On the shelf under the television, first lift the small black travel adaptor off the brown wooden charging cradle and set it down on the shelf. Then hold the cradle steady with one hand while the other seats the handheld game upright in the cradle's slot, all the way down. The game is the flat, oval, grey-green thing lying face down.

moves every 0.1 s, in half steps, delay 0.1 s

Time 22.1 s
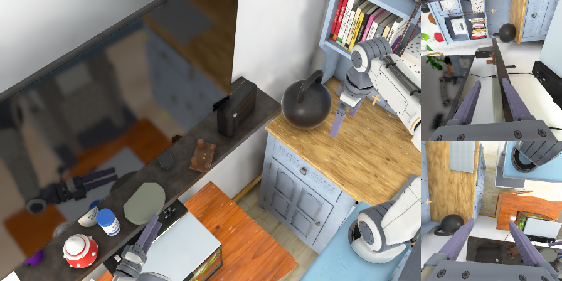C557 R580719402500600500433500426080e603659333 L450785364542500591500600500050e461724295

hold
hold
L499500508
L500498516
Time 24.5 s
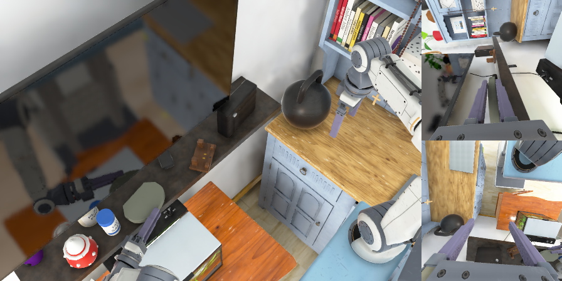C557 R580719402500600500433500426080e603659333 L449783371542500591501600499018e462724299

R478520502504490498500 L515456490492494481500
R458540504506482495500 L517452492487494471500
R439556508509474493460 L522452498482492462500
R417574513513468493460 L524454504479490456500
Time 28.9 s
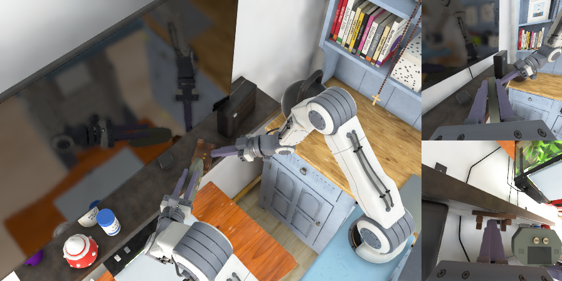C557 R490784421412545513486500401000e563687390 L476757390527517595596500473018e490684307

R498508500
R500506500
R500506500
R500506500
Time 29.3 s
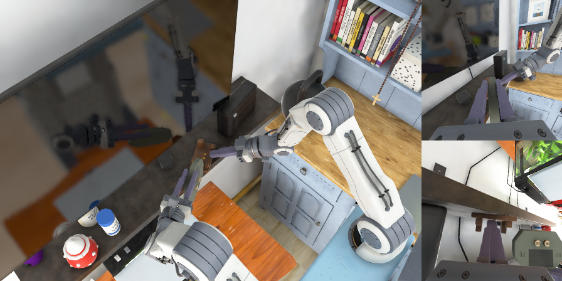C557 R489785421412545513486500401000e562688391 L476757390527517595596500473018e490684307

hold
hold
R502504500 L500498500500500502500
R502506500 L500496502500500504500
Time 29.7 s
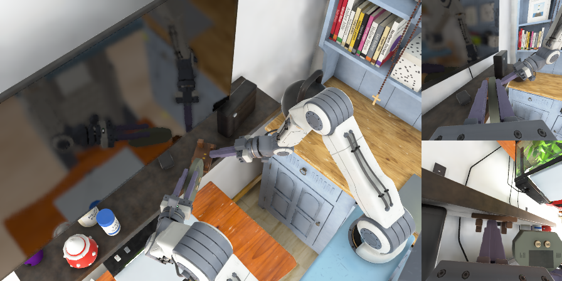C557 R489785421412545513486500401000e562688391 L476757390527517595596500473018e490684307

L500494504501500508500
L501494510501500510500
L504494522501500508500
L510496535501500506500
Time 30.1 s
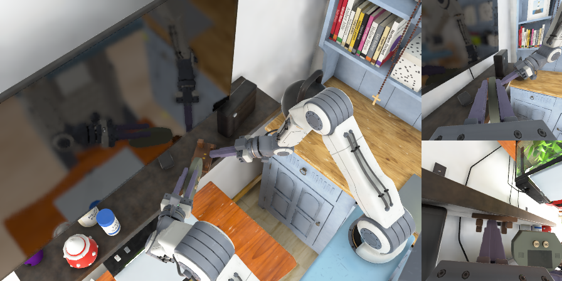C557 R489785421411545513486500401000e562688391 L477757391526518595596505473018e491683307

L513498547
L514498555
L514498559
L516498559
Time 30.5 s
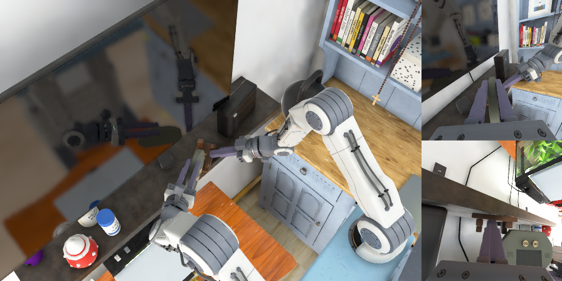C557 R489785421411544513486500401000e562689391 L479757399526519595596507473018e493684311

L516498559
L516498557
L516496557500498500500
L514498555
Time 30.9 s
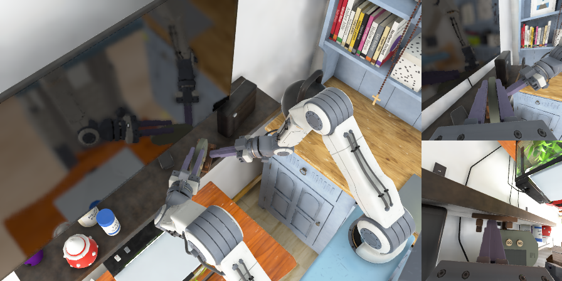C557 R489785421411544513486500401000e562689391 L481757409526519595596507473018e495686316

L513500551
L511502547
L510506537502498500500
L507512527
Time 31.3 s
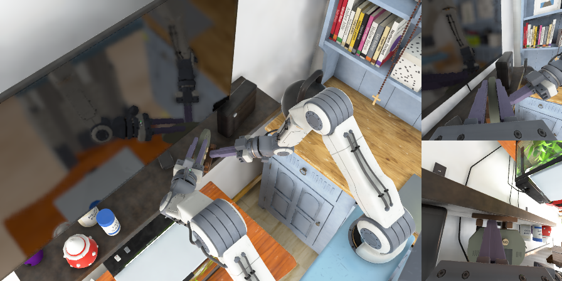C557 R489785421411544513486500401000e562689391 L483757418525519595596507474018e498688321

L504518516500496500500
L503520508
L500518502
L500516500
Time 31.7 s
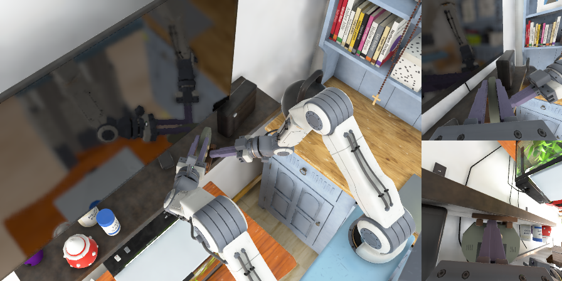C557 R489785421411544513486500401000e562689391 L484760421523519595597507475018e498691323

hold
hold
L500502500
hold
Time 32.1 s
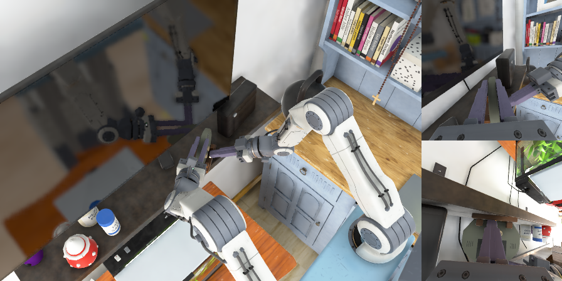C557 R489785421411545513486500401000e562689391 L484762421523519595597507475018e498692324

R500508498
hold
hold
R502506498
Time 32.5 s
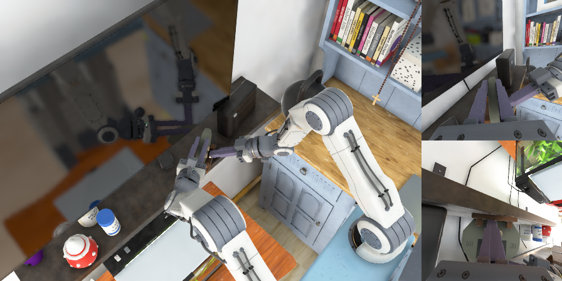C557 R489785421411544513486500401000e562689391 L484762421523519595597507475018e498692324

hold
R502508498
L500500500500500500500
hold
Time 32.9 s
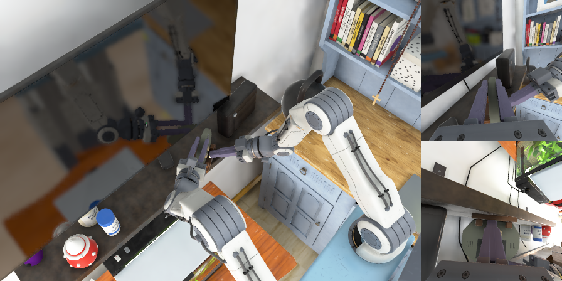C557 R489785421411544513486500401000e562689391 L484762421523519595597507475018e498692324

hold
hold
L500500500500500500516
hold
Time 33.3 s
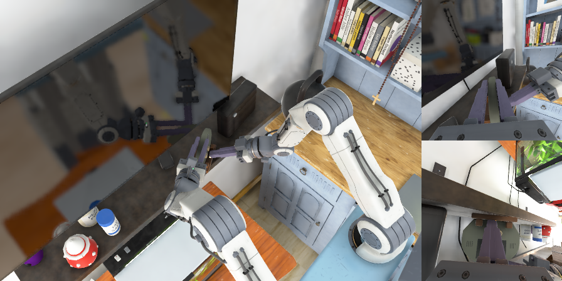C557 R489785421411544513486500401000e562689391 L484762421523519595597507475018e498692324

hold
hold
R502506500 L498500496
R502504500 L497498488
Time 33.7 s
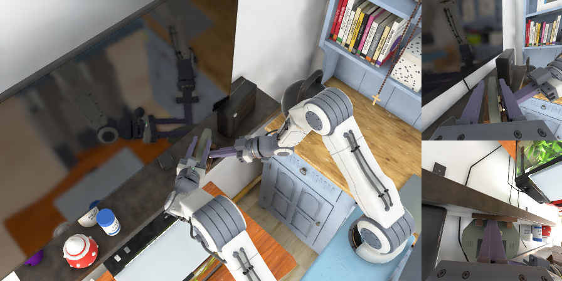C557 R489785421411544513486500401000e562689391 L484762421523519595597507475034e498692324

R502498498 L493496475
R502492498 L490492457
R508484497 L488488441
R524476496 L490486425
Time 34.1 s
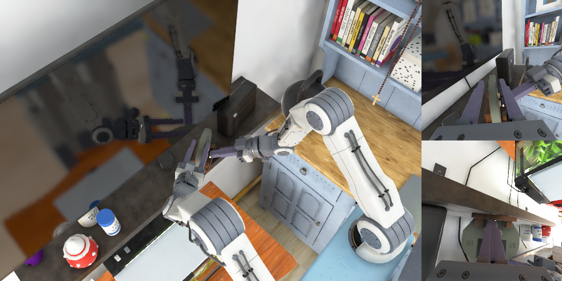C557 R490785421412545513486500401000e562688391 L483761416523519596597507476034e497690322

R544470494 L494484418500500500526
R561466488 L498486418
R570464481500500500540 L499490432
R574466476 L501494456
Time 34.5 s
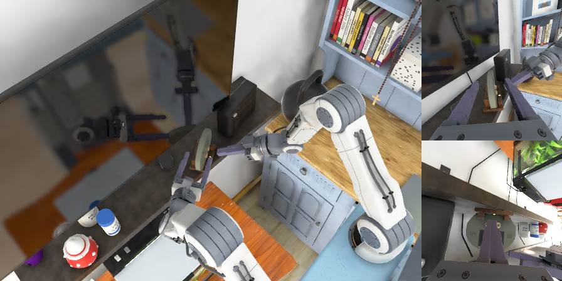C557 R497779419412545513486500401000e567683389 L482758402523519596597507476060e496685315

R568472477 L500498478
R549482483
R527490491
R512496495 L500500500
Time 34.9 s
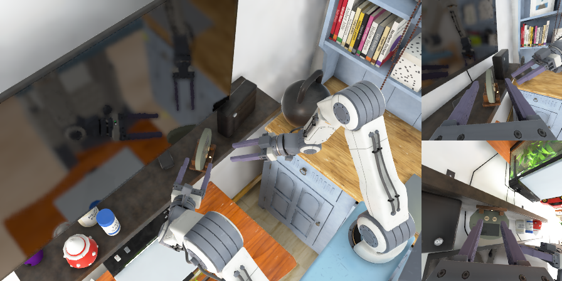C557 R508775416412545513486500401040e575677386 L482758398523519596597507476060e495683312

R504498500
hold
hold
hold
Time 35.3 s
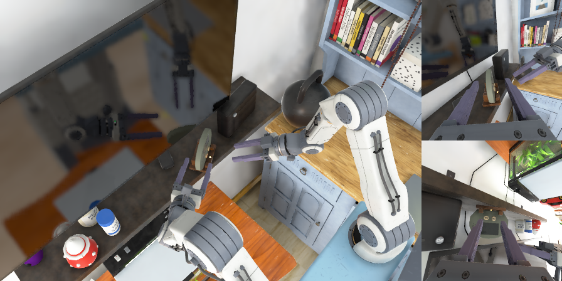C557 R509775416412545513486500401040e576676386 L482758398523519596597507476060e495683312

hold
hold
hold
hold
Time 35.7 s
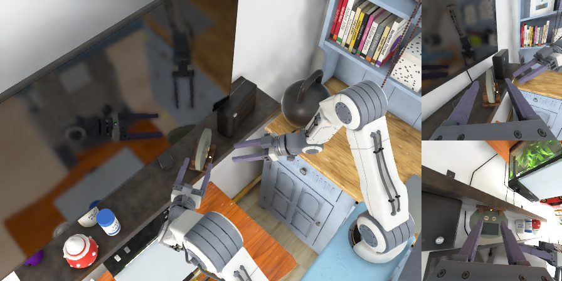C557 R509775416412545513486500401040e576676386 L482758398523519596597507476060e495683312

hold
hold
hold
hold
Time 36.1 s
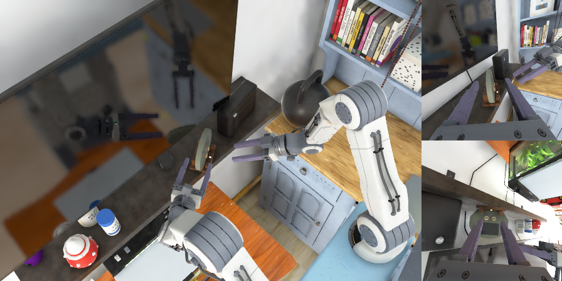C557 R509775416412545513486500401040e576676386 L482758398523519596597507476060e495683312

hold
hold
hold
hold
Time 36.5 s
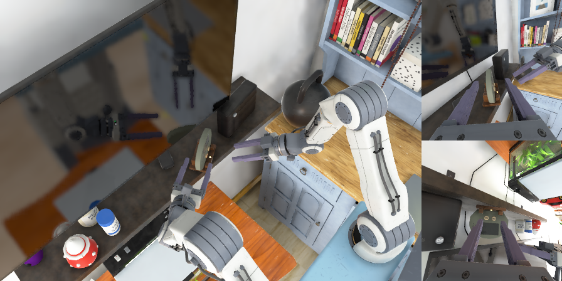C557 R509775416412545513486500401040e576676386 L482758398523519596597507476060e495683312

done
